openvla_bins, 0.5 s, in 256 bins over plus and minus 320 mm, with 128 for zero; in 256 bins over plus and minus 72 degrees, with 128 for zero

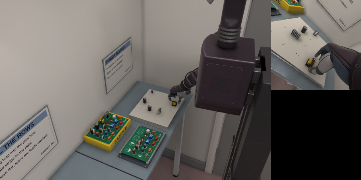R 230 63 1516, 2 81 58, -89 -25 38, 24, tips 12 14 104, 13 64 105, 5 37 63, -8 33 56, -18 33 50. Base. Camera 1792, -3 -81 -59

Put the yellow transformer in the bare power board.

128 129 129 128 128 128 60 128 130 128 128 126 128 128 128 128 128 128 128 128 128 128 128 128 128
